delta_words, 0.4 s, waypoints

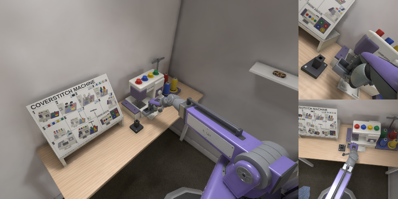R 79 794 772, -13 99 5, -71 -13 69, 0, tips 15 41 122, 23 55 121, 6 55 122, -8 28 64, -17 31 56. Base. Camera 921, 6 66 75, 100 -8 0

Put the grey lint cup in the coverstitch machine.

R right 47 down 43 away 69 tipaway 1 ccw 6 tipleft 1t501513495i499493498m500493496r500500499l500500500 B500500500
